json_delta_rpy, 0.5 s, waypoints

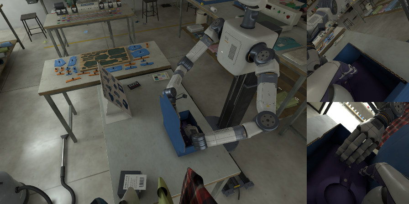R 549 174 833, 8 19 -98, 9 98 20, 96, tips 16 -13 123, 22 105 124, 4 106 125, -13 107 121, -28 104 103. L 490 293 835, 1 -20 -98, 26 95 -19, 96, tips 15 12 123, 21 -106 124, 4 -106 125, -13 -106 122, -28 -104 102. Base. Camera 877 836 1799, -19 -68 -71, -95 30 -4

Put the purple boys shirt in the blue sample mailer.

{"right": {"position": {"x": 1.9, "y": -0.4, "z": -12.5}, "rotation": {"roll": 0.5, "pitch": -0.7, "yaw": 1.2}, "grip": 0.89, "thumb": {"thumb_x": 4.1, "thumb_y": 19.2, "thumb_z": 5.1}, "index": {"index_x": -0.1, "index_y": 0.0, "index_z": 0.0}, "middle": {"middle_x": 0.1, "middle_y": -0.1, "middle_z": 0.0}, "ring": {"ring_x": 0.1, "ring_y": -0.3, "ring_z": 0.0}, "little": {"little_x": -0.2, "little_y": 1.3, "little_z": -0.4}}, "left": {"position": {"x": 2.0, "y": -0.3, "z": -14.6}, "rotation": {"roll": -0.5, "pitch": -0.4, "yaw": -1.2}, "grip": 0.90, "thumb": {"thumb_x": -5.4, "thumb_y": -13.7, "thumb_z": 2.3}, "index": {"index_x": 0.0, "index_y": -0.1, "index_z": 0.0}, "middle": {"middle_x": 0.0, "middle_y": -0.7, "middle_z": 0.0}, "little": {"little_x": 0.0, "little_y": -0.2, "little_z": 0.1}}, "base": {"forward": 0.0, "left": -0.5, "turn_left": 0.0}}
